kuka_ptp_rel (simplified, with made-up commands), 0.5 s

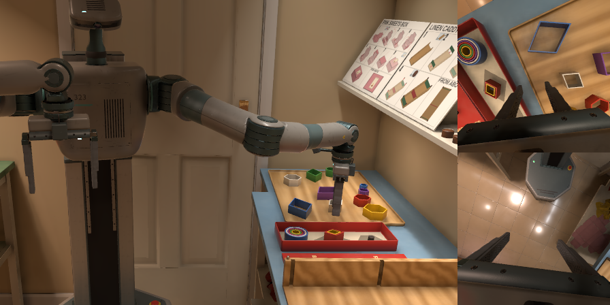R joints 105 33 -88 115 -74 94 -97, 510 -114 274, 0 0 -100, 0 100 0, 128. L joints 83 19 98 92 97 85 127, 367 733 61, 0 0 -100, -86 51 0, 60. Torso joints 670. Base. Camera 1619 -95 694, -90 32 -30, 32 95 4

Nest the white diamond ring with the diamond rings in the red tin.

R: PTP_REL {A1 -0.05, A2 0.07, A3 -0.01, A4 -0.06, A5 -0.03, A6 -0.01, A7 -0.13}
L: PTP_REL {A1 -0.65, A2 9.55, A3 1.30, A4 -2.72, A5 -0.10, A6 -0.19, A7 6.23}
